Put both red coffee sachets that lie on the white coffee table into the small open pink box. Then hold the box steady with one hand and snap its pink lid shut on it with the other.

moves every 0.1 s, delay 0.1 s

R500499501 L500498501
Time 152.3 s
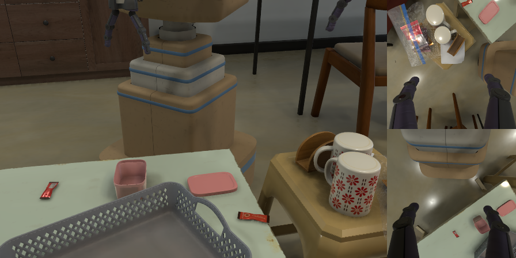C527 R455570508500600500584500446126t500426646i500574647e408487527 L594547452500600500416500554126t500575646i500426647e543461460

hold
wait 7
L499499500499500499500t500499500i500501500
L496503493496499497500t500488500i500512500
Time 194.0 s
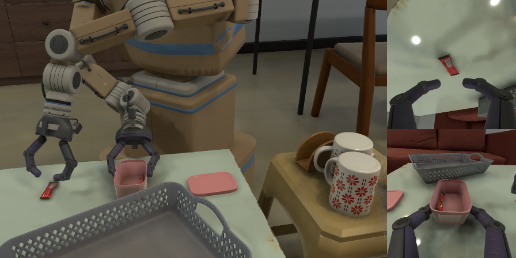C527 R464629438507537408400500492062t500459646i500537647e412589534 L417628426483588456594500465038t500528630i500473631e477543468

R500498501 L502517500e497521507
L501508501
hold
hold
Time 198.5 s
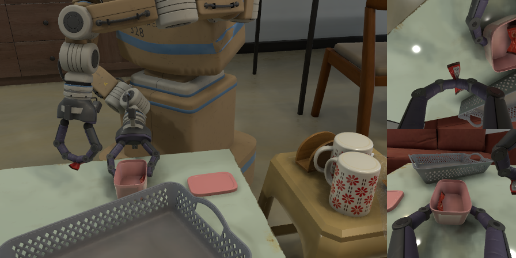C527 R464629437507537408400500492062t500459646i500537647e412589534 L437615428490595472596501471000t500513630i500502630e494533454

L554506504518494494500
L546511504514495495500
L535516504510497497500t500496498
L523516503506498498500t500498499i500504497
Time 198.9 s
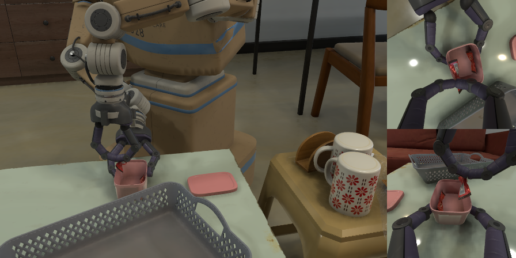C527 R464629438507538408400500492062t500459646i500537647e412589534 L459617429498600494598501479000t500513629i500501630e509529447

L513514502i500503498
L506511502t500499499
L502505501
hold
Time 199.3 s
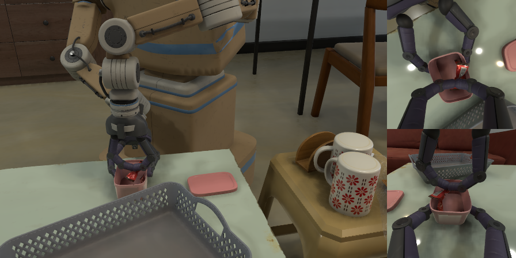C527 R464629437507538408400500492062t500459646i500537647e412589534 L465624430500600500598500481000t500513630i500501631e513533445

L500499501
hold
hold
hold
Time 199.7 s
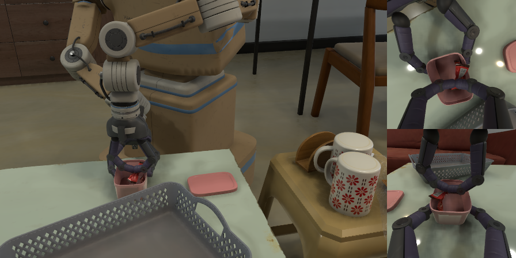C527 R464629437507538408400500492062t500459646i500537647e412589534 L466624430500600500598500481000t500513629i500501630e513533445

hold
L499498501
hold
hold
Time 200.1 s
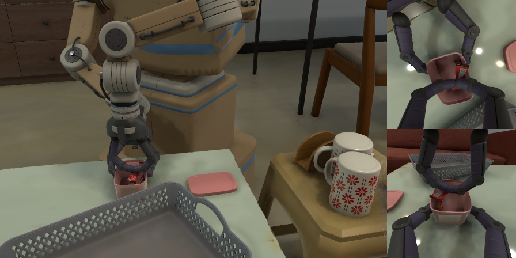C527 R464629437507538408400500492062t500459646i500537647e412589534 L465624430500600500598500481000t500513629i500501630e513533445

hold
hold
hold
hold
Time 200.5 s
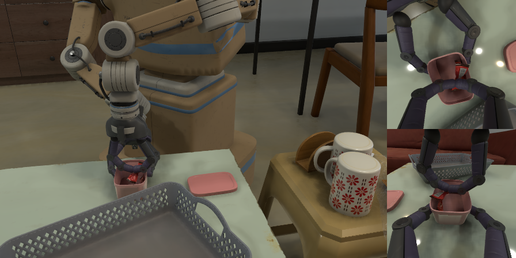C527 R464629438507538408400500492062t500459646i500537647e412589534 L465624430500600500598500481000t500513629i500501630e513533445

hold
hold
hold
hold
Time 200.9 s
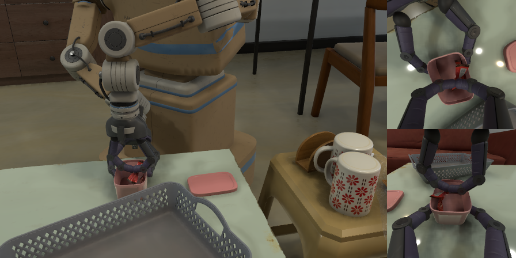C527 R464629438507538408400500492062t500459646i500537647e412589534 L465624430500600500598500481000t500513629i500501630e513533445

hold
hold
hold
L496497501
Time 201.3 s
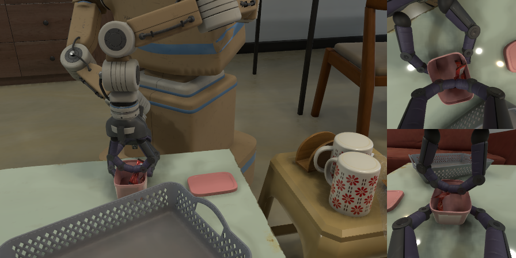C527 R464629438507538408400500492062t500459646i500537647e412589534 L465624430500600500598500481000t500513629i500501630e513533445

L492495500
L490496500
L492497499500500500500
L495498500
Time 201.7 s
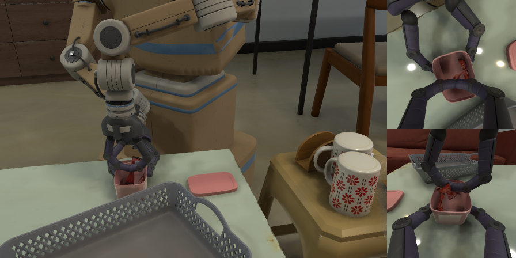C527 R464629438507537408400500492062t500459646i500537647e412589534 L463623430500600500598500481000t500513629i500501630e510533446

hold
hold
hold
hold
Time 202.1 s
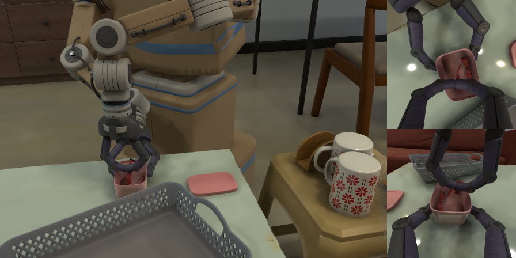C527 R464629438507538408400500492062t500459646i500537647e412589534 L461623430500600500598500481000t500513629i500501631e509533446

hold
L500497501t500499500i500501498
L500495501t500505501i500490500
L500490501t500511501i500478500
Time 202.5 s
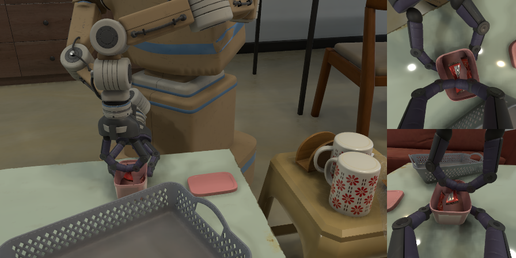C527 R464629438507538408400500492062t500459646i500537647e412589534 L461623429500600500598500481000t500513629i500501631e509533446

L500485501t500514502i500475500
L500478501i500480500e499484504
L500475501i500489500e497480504
L500482501e497487504
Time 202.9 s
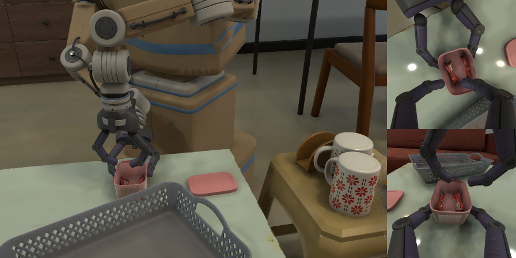C527 R464629437507537408400500492062t500459646i500537647e412589534 L461618429500600500598500481032t500526631i500478630e509529447

hold
Lt500500499
hold
L502498502500501500500t500504499i500495500
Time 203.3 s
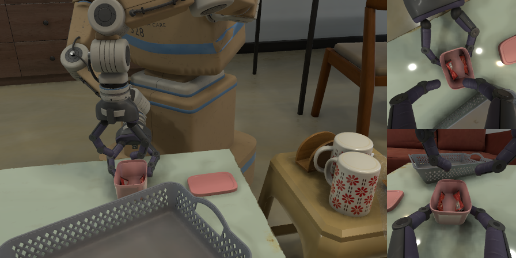C527 R464629437507538408400500492062t500459646i500537647e412589534 L461614429500600500598500481038t500528631i500473631e509525447

L510495502500504500500t500508506i500484515
L519492502500508500500t500523515i500477515
L528493503500515500500t500527514i500475512
L534495504500521500500t500523508i500480504
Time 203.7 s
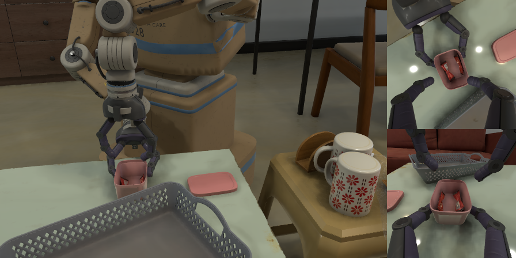C527 R464629438507537408400500492062t500459646i500537647e412589534 L466612430500600500596500473073t500544642i500454644e513524446

L537497503500525500500i500488501
L538498504500527499500
L536498504500527499500t500502500e532494498
L537499504500527499500e531495500
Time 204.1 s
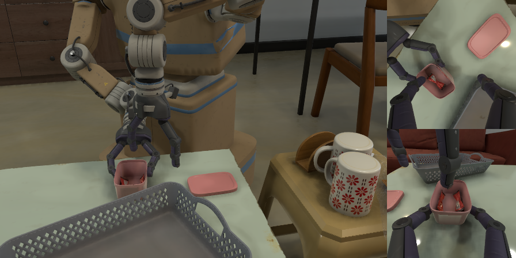C527 R464629438507538408400500492062t500459646i500537647e412589534 L481612431500600500580500441105t500561646i500439647e528522444

L536500503500527500500t500501500e532498501
L537501503500527500500e533500502
L537502504500527499500e531501503
L537504503500527499500e530502504
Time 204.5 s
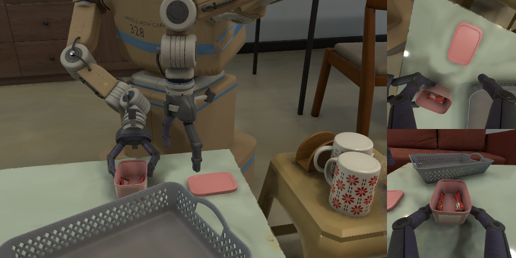C527 R464629438507538408400500492062t500459646i500537647e412589534 L496613432499600500553500415106t500562646i500439646e542520445

L535506503500524499500
L531507503500519500500
L522508503500512500500e520514502
L515508502500506499500e511513500
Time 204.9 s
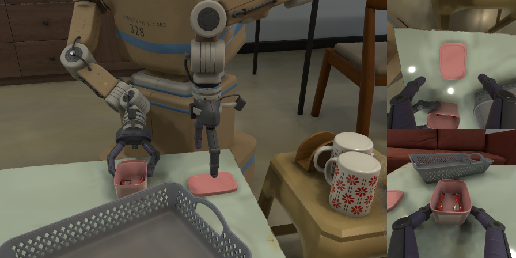C527 R464629438507538408400500492062t500459646i500537647e412589534 L510616433499600500524500403106t500562646i500439646e555521447

L507505502500502499500e503508499
hold
hold
hold
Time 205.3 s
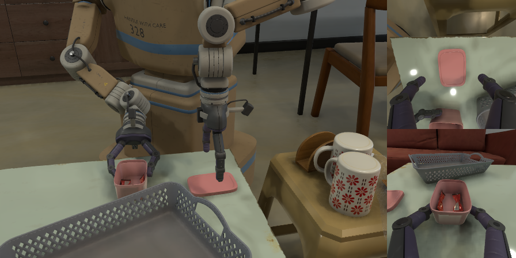C527 R464629438507538408400500492062t500459646i500537647e412589534 L513618433500600500520500402106t500562646i500439646e559525447

hold
Lt500502500i500498500
Lt500506501i500494501
Lt500508501i500490501
Lt500508500i500490500
Lt500507499
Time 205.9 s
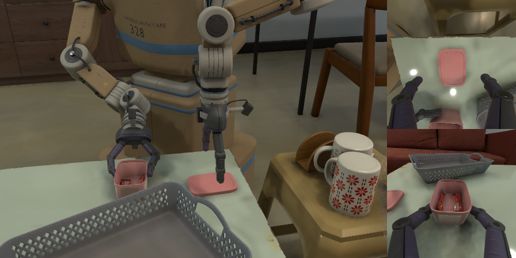C527 R464629438507538408400500492062t500459646i500537647e412589534 L513618433500600500521500402122t500569647i500431647e559525447

hold
Li500499500
hold
L500500500t500494500i500506500
L500508500t500487500i500512500
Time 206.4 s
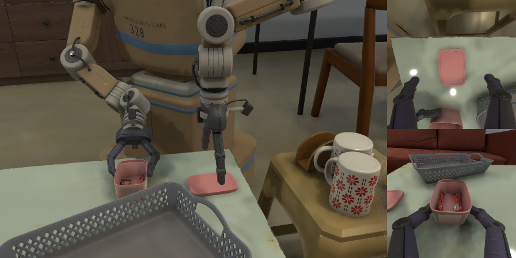C527 R464629438507538408400500492062t500459646i500537647e412589534 L512618433500600500521500402126t500575646i500426647e559525447

L501516499t500488500i500511500
L501521499t500490500i500511500
L501522499t500493500i500504500e496519496
L500521500t500495500i500504500e496519495
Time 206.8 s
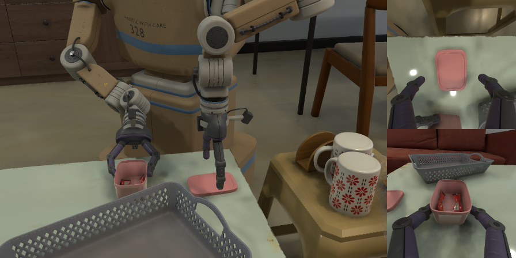C527 R464629438507538408400500492062t500459646i500537647e412589534 L513624432500600500521500402105t500561646i500439647e558528446

L500517500t500501500i500501500
L500509501t500503501i500508501
L501503501t500500499i500503500
Lt500498500i500503500
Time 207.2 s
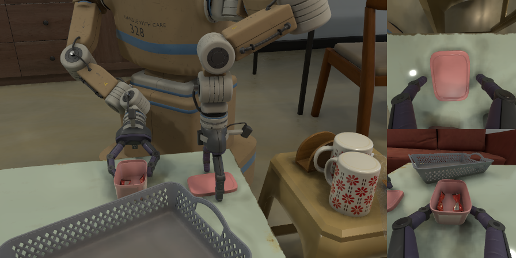C527 R464629437507538408400500492062t500459646i500537647e412589534 L513632432500600500521500402099t500559646i500443647e557533445

Lt500493500i500509500
Li500509501
Lt500493501i500511501
Lt500494500i500510500
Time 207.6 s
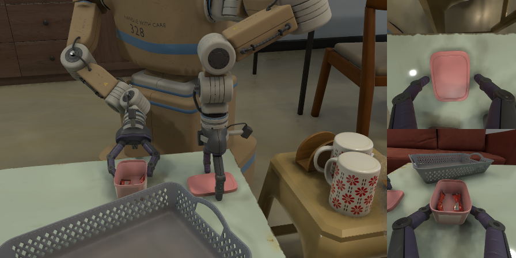C527 R464629438507537408400500492062t500459646i500537647e412589534 L513632432500600501521501402089t500553647i500448647e557533445

Lt500495500
Lt500495500i500509500
Lt500494500i500509500
Lt500493500i500509500
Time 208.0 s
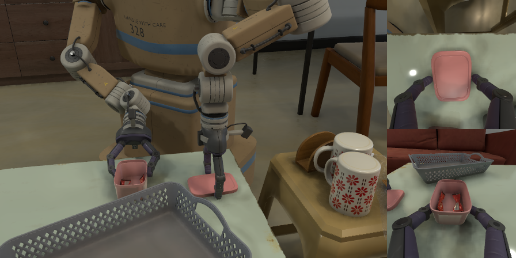C527 R464629438507538408400500492062t500459646i500537647e412589534 L513632432500600500521500402077t500548647i500454647e557533445

Lt500493499i500510499
hold
Li500511499
Lt500494500
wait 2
L499492501
L497484501
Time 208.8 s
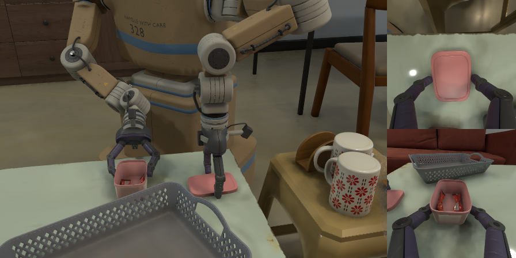C527 R464629438507538408400500492062t500459646i500537647e412589534 L513632432500600501521501402075t500546646i500455646e557534445

L493474501499497500500
L488469501500493500500
L482469500500488500500
L479474500500484500500
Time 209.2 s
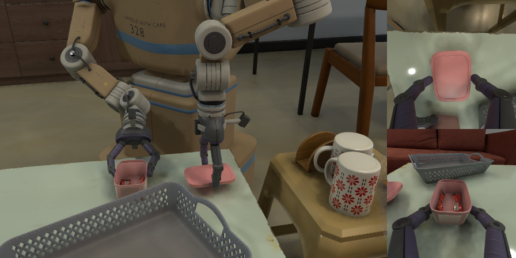C527 R464629437507537408400500492062t500459646i500537647e412589534 L510623432500600500525500403075t500547646i500455646e557530445

L479482500500482499500
L478485500500481500500
L479489500500481500500
L480491500500481500500
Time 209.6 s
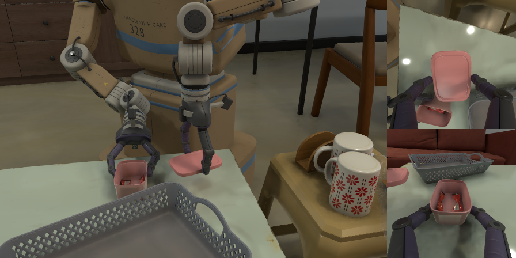C527 R464629437507537408400500492062t500459646i500537647e412589534 L502615432500600500548500412075t500547646i500455646e550526444

L481493500500481500500e480496498
L481494500500481500500e480491499
L480494500500481500500e478491500
L480495500500481500500e478495500
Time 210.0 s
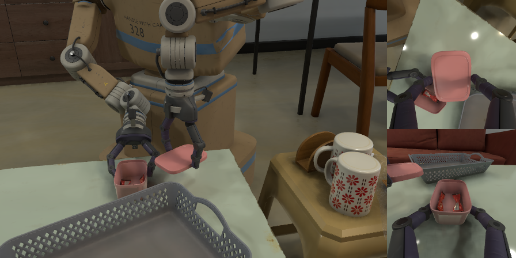C527 R464629438507538408400500492062t500459646i500537647e412589534 L494613431500600500570500428075t500547646i500455646e542523443

L480496500500481501500
L481497500499481501500
L481498501499481500500
L481498501500482500500
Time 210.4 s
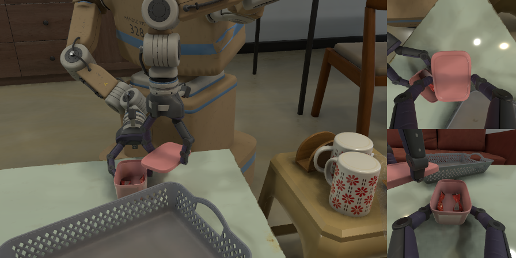C527 R464629438507538408400500492062t500459646i500537647e412589534 L486612431500600500585500447075t500547646i500455646e534522443

L480499500500481500500
L480500500500481500500e478501501
L479501500499481501500e477498504
Re501500500 L479501500499482501500
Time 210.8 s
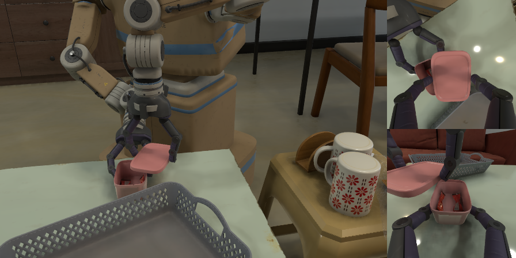C527 R464629437507538408400500492062t500459646i500537647e412589534 L477612431500600500597500475075t500547646i500455646e526523444

L482502500500484500500
L484505500500486500500
L485501499499489501500
L488504501499492500500
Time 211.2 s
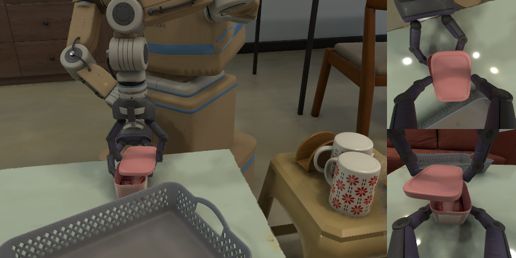C527 R464629438507538408400500492062t500459646i500537647e412589534 L470613430500600500600500498075t500547646i500455646e518524445

L491505501500495500500
L494505501
hold
L499500501
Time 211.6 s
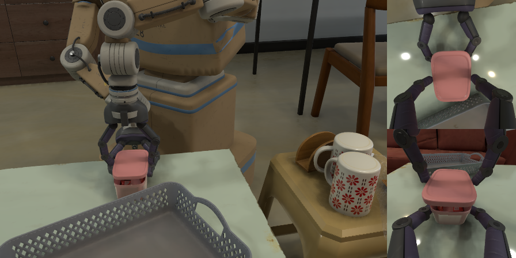C527 R464629438507538408400500492062t500459646i500537647e412589534 L466616430500600500600500506075t500547646i500455646e514527446

hold
hold
L500503501
L500507500
L500509500
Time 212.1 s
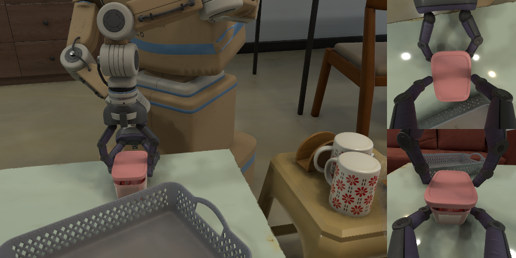C527 R464629438507538408400500492062t500459646i500537647e412589534 L465616430500600500600500506075t500547646i500455646e513527445

L500507501
L500505502
L500503501
hold
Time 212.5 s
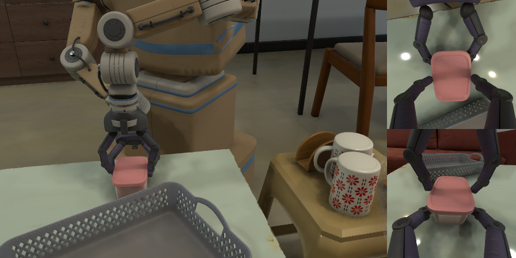C527 R464629438507538408400500492062t500459646i500537647e412589534 L465621430500600500600500506075t500547646i500455646e513530445

L500499501
L500499501500500500500
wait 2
Lt500495500i500508500
Lt500498500i500503500
Lt500501500i500499500
Lt500503500i500497500
Lt500505500i500495500
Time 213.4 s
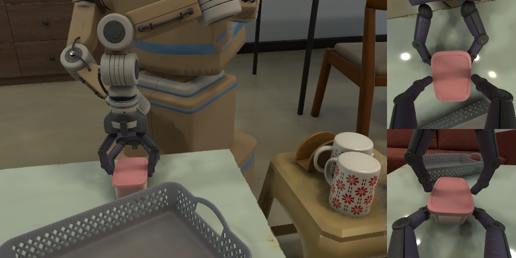C527 R464629437507538408400500492062t500459646i500537647e412589534 L465621430500600500600500506078t500548646i500454646e513530445

Lt500505500i500494500
Lt500502500i500496500
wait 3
L500497501
L501493501e499495502
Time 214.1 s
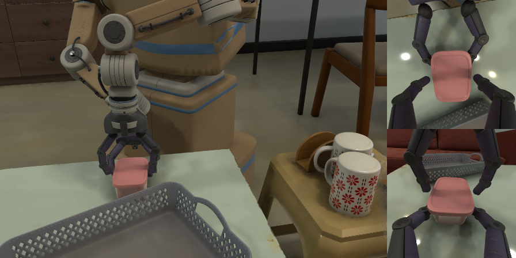C527 R464629438507538408400500492062t500459646i500537647e412589534 L465621430500600500600500506087t500552646i500449646e513530445

L501489501
L501486501
L500487501
L500491501
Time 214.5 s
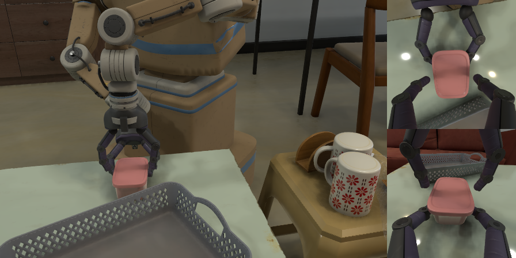C527 R464629438507537408400500492062t500459646i500537647e412589534 L465618430500600500600500506087t500552646i500449646e513527446

hold
hold
hold
Lt500486500i500513500
hold
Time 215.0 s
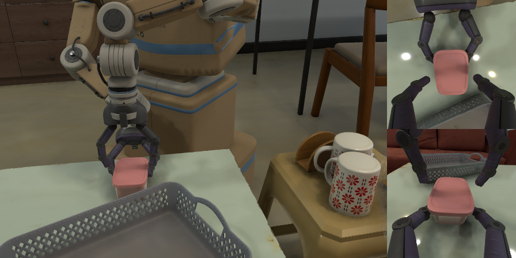C527 R464629438507538408400500492062t500459646i500537647e412589534 L465616430500600500600500506087t500552646i500449646e513526446

Li500513500
Li500512500
Lt500497500i500506500
Lt500496500i500505500
